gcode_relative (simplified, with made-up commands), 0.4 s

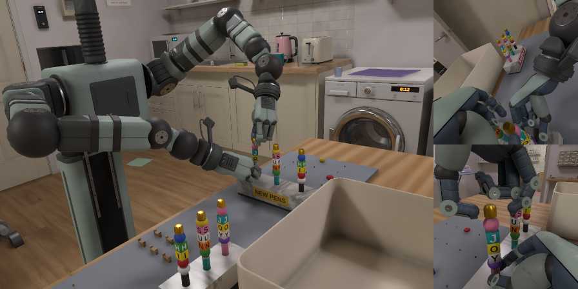R 541 102 67, -6 74 -67, 100 8 0, 2, tips 14 28 104, 13 49 105, 5 36 56, -8 35 50. L 542 108 143, -19 -18 -96, -70 71 1, 17, tips 14 -19 91, 14 -60 91, 5 -37 62, -8 -33 55. Base. Camera 1003 -509 410, -65 69 -32, 74 67 -8

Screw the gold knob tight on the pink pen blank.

T1 G91 G1 X0.0 Y0.0 Z0.0 A0.0 B0.0 C0.0 S0.0
T2 G91 G1 X1.0 Y2.0 Z0.5 A0.6 B0.1 C45.4 S16.9
